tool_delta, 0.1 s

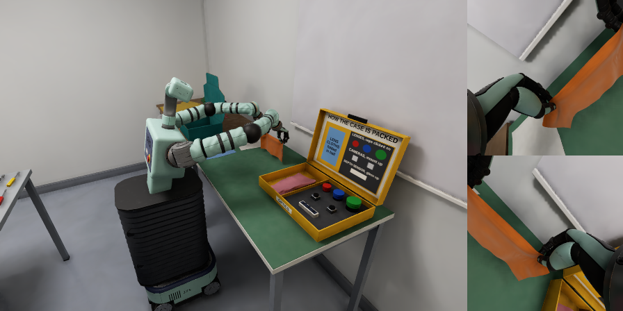R 263 612 1333, 0 100 0, 89 0 45, 0, tips 13 39 102, 18 51 104, 3 49 104. L 186 612 1491, 0 100 1, -90 0 -43, 0, tips 15 -32 104, 18 -46 105, 4 -38 105. Base. Camera 1556, -2 46 89, 100 4 0

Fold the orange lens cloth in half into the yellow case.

R502496501500500502500t500505498i499496499m500499500 L497500500500500502500t499493497i499503498m500504498 B500500500
